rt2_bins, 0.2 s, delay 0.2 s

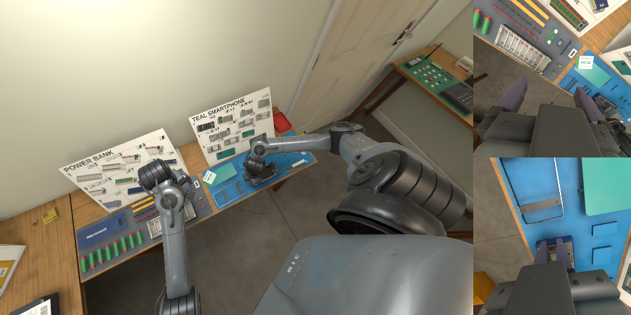R 297 -296 36, 0 0 -100, 90 -43 0, 18. L 462 -30 241, 0 0 -100, 0 -100 0, 94. Base. Head -52 66. Camera 197 -47 901, 25 -32 -91, -79 -62 0

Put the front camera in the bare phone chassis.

0 128 127 134 128 128 129 176 128 128 128 128 128 128 0 128 128 128 128 128
